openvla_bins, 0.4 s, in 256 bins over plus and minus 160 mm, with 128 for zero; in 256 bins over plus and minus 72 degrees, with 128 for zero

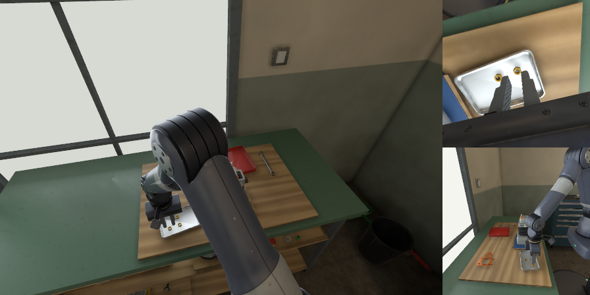R -190 271 755, 1 76 65, -95 21 -24, 19. Base. Camera 757, 0 -76 -65

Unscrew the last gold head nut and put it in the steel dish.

160 61 99 129 179 172 44 128 128 128
